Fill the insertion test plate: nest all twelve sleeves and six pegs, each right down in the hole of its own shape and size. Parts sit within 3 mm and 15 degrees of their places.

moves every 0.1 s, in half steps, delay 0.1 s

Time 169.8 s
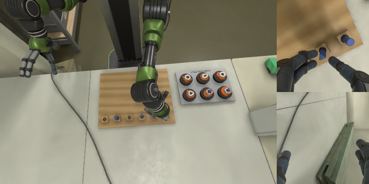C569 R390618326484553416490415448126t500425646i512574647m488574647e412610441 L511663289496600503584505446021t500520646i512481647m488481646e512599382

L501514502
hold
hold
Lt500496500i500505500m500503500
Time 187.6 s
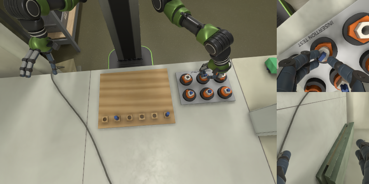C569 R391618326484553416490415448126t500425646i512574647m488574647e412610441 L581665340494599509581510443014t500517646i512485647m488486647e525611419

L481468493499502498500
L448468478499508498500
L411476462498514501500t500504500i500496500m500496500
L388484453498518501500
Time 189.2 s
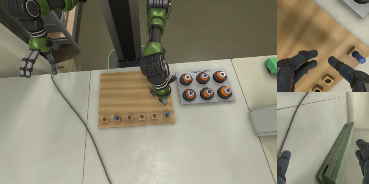C569 R391618326484553416490415448126t500425646i512574647m488574647e412610441 L512659309497600507555507417020t500519645i512482647m488482647e516609406

L373498445498518501500
L373498445498518501500
L373498445498518501500
L373498445498520501500
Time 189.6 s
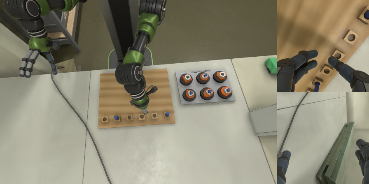C569 R390618326484553416490415448126t500425646i512574647m488574647e412610441 L490659299498600506546507411020t500519645i512482647m488482647e509605395

L376498448496520502500
L382500451496518502500
L401502458496514502500
L426504470498512501500
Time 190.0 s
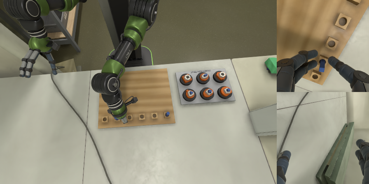C569 R390618326484553416490415448126t500425646i512574647m488574647e412610441 L469659289499600505536506407020t500519645i512482647m488482647e499598383

L457504483
L479502492
L495500498
hold
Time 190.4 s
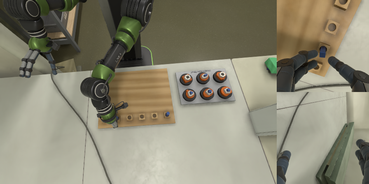C569 R390618326484553416490415448126t500425646i512574647m488574647e412610441 L461660286499600505532505405020t500519645i512482647m488482647e493592377

hold
hold
hold
L504498503
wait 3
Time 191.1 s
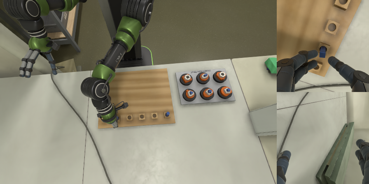C569 R390618326484553416490415448126t500425646i512574647m488574647e412610441 L461660286499600505532505405020t500519645i512482647m488482647e494592377

L501506502
L502514504
L502522504
L501524502
L501524502
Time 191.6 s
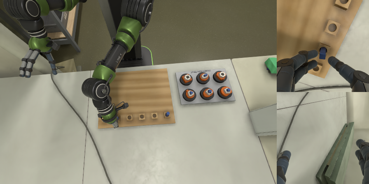C569 R390618326484553416490415448126t500425646i512574647m488574647e412610441 L461662286499600505532505405020t500519645i512482647m488482647e494592377

L501520502
L503514501500502500500
hold
hold
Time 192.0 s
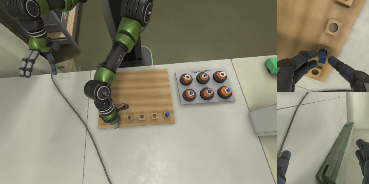C569 R390618326484553416490415448126t500425646i512574647m488574647e412610441 L461666286499600505531505405020t500519645i512482647m488482647e493591376

L501498502t500496500i500505500m500504500
Lt500495500i500506500m500505500
Lt500495500i500506500m500505500
Lt500495500i500506500m500505500
